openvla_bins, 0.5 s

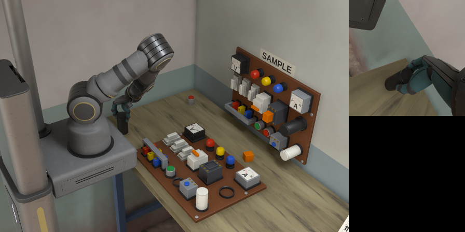R -204 6 1803, 0 83 55, -82 -32 48, 36, tips 13 15 104, 18 63 105, 4 63 105. Base. Camera 1081, 0 -83 -56

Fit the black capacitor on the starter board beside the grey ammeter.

137 106 101 128 135 132 67 128 129 128 128 128 128 128 128 128 128 128 128
